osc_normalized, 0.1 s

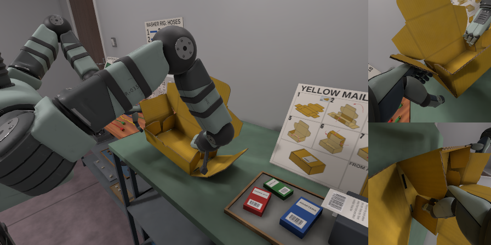R 550 -119 896, 66 9 -75, -9 100 4, 0, tips 17 40 103, 13 47 105, 5 38 53, -8 36 47. L 450 111 967, 26 -22 -94, -95 12 -29, 51, tips 12 -7 104, 19 -71 105, 3 -71 105, -10 -72 102. Base. Camera 79 -574 1317, 58 70 -41, 75 -66 -6

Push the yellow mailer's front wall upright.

[0.000, 0.000, 0.007, 0.000, 0.000, 0.000, 1.00, 0.000, 0.000, 0.000, 0.000, 0.000, 0.000, 0.000, 0.000, 0.000, 0.000, 0.000, 0.000, 0.008, 0.053, 0.007, -0.107, 0.031, -0.033, -0.30, 0.000, 0.000, 0.000, 0.000, 0.000, 0.000, 0.000, 0.000, 0.000, 0.000, 0.000, 0.000, 0.000, 0.000, 0.000]
